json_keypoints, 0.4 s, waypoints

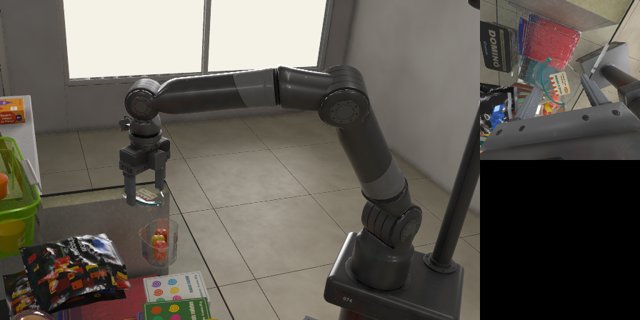R 390 -512 1090, 0 0 -100, -98 20 0, 78. Camera 1244 54 1722, -82 -33 -47, -41 91 8
{"arm": {"points": [389.7, -512.1, 1210.2, 437.9, -522.2, 1090.3, 341.6, -502.6, 1090.2]}}

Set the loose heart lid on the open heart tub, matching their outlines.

{"arm": {"points": [405.4, -495.7, 1220.1, 451.6, -480.2, 1100.2, 359.9, -511.8, 1100.0]}}
